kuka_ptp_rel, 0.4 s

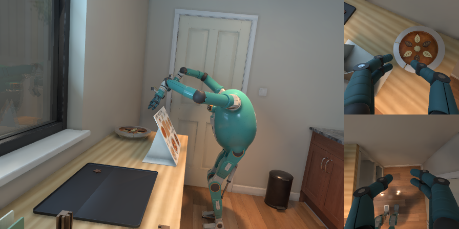R joints 127 74 -91 98 -88 75 -38, 577 -239 336, 55 -2 -84, 0 -100 2, 38, tips 0 -28 145, 12 27 147, -12 27 146. L joints 90 64 -55 84 -122 97 -30, 628 371 238, 41 38 -82, 49 -86 -15, 38, tips 0 28 145, 12 -27 146, -12 -27 147. Torso joints 468. Base. Camera 339 2093 496, 7 -98 -17, -99 -9 10

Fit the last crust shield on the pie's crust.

R: PTP_REL {A1 0.05, A2 0.03, A3 0.01, A4 0.03, A5 0.00, A6 0.03, A7 0.01}
R: GRIP(37.7)
L: PTP_REL {A1 4.38, A2 -3.33, A3 -0.25, A4 7.74, A5 4.13, A6 6.33, A7 5.98}
L: GRIP(37.9)
